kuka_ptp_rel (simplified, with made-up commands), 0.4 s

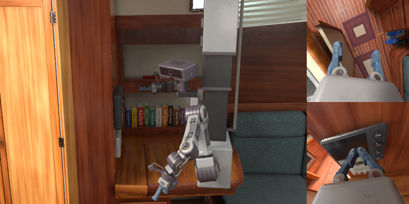R joints 152 76 86 89 62 -5 101, 434 -415 1288, 98 18 -9, 18 -98 0, 0. L joints 170 -18 -72 144 -50 -36 117, 238 345 996, 37 -9 -93, -43 -90 -9, 72. Torso joints 544. Base. Camera 105 1736 1777, 11 -96 -26, -99 -12 0

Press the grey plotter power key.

R: PTP_REL {A1 -5.06, A2 -3.39, A3 -3.50, A4 -12.06, A5 -7.39, A6 -5.13, A7 -6.89}
R: GRIP(0.3)
L: PTP_REL {A1 0.01, A2 0.00, A3 -0.04, A4 0.02, A5 0.02, A6 -0.02, A7 -0.06}
